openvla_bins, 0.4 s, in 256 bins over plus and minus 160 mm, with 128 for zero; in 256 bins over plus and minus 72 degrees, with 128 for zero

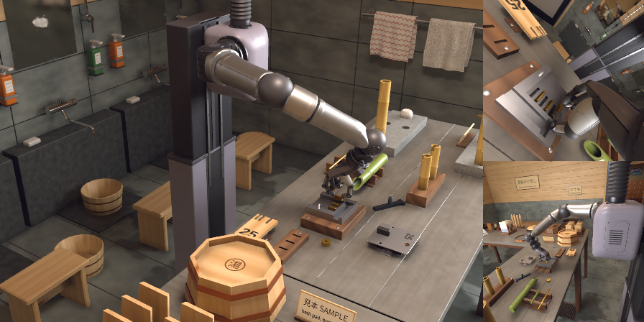R 271 102 1620, 8 92 39, -82 -15 55, 11, tips 14 22 91, 15 54 92, 5 38 53, -8 36 47. Base. Camera 874, 0 -90 -44

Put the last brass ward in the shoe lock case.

127 135 130 127 128 128 0 128 128 128 128 128 128 128 128 128 128 128 128 128 128 128
